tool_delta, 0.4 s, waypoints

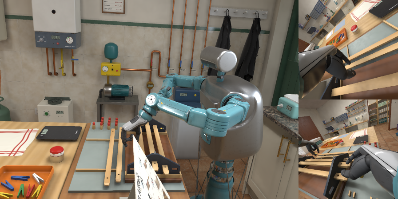R 45 528 1357, 7 49 -87, -100 0 -8, 14, tips 15 27 124, 16 67 126, 6 44 73. L -54 539 1001, 1 100 0, 93 -1 38, 14, tips 15 -26 124, 15 -67 126, 6 -43 74. Base. Camera 1516, 2 31 95, 100 -6 0

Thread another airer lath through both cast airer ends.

R484634526500463500501t500500500i500500500m500500500 L486401545502500534499i500500500m500500500 B500500500
